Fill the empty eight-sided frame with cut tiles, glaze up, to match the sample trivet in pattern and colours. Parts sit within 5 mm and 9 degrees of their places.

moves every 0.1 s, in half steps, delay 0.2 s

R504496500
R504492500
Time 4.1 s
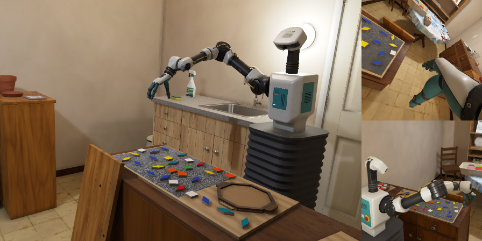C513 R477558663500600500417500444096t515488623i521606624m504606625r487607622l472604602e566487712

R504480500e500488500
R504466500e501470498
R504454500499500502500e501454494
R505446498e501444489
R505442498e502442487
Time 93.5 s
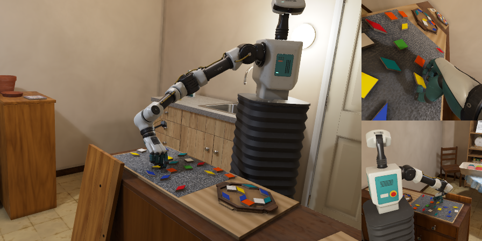C513 R484620550500600500565500424020t517523606i517571608m506544574r490540566l479539560e515533616

R504498502t500502500i500495500
Ri500495500
Ri500497500
Rt500500499i500498498l500500499
Rt501503498i501497497m500500497r500500498l500500497
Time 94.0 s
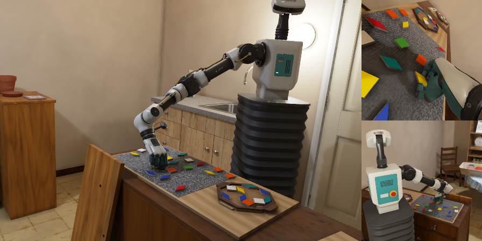C513 R484622550500600500565500424012t517527606i518563609m506544574r490540566l479539560e516534615

Rt500505498i501495497r500500497l501500497
R504494502m500500497
R504480502t500505499i501493498m500500497r500500497l501501498
R504466500m500500497r500500497l501500498
R508452497m500500497l500500498
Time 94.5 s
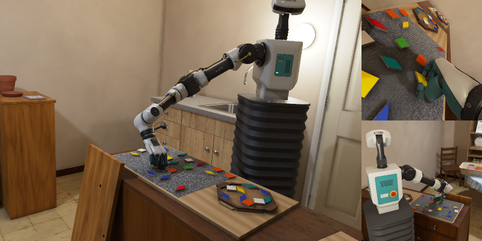C513 R484622550500600500565500424010t518529606i518564608m506544571r490540563l479539557e515533616

R520448492m500500497r500500497l500500498
R546462476
R573482460m500500497r500501497l500501498
R597494443
R613496434t500505497m500501497r499501498l500501498
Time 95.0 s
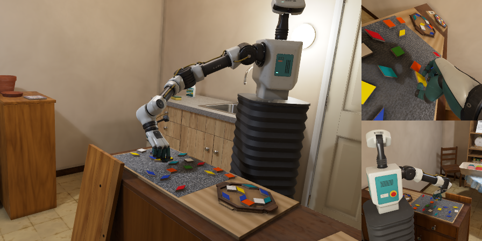C513 R490612546500600500565500424010t518529607i518563608m506544566r491540559l479540554e510525622

R624496426498498499500
R626496426
R623496427r500502499l500501499
R621496426
R621498426
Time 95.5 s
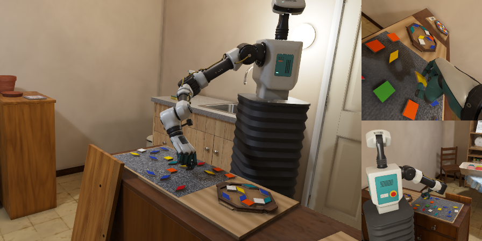C513 R520612528500600500566500425010t518529607i518564608m506545563r490541557l478541551e522543618

R623498427
R623496427
R621496428
R612496433
R600498443
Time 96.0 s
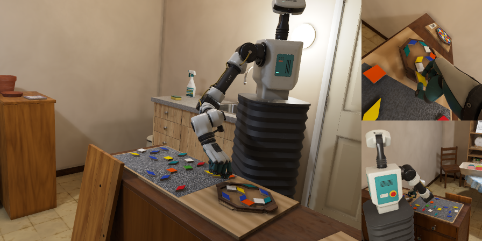C513 R551612509500600500566500424010t518529606i518564608m506545563r490543556l478542551e550561602

R581502453
R562508466
R539512479
R523514489
R511510496
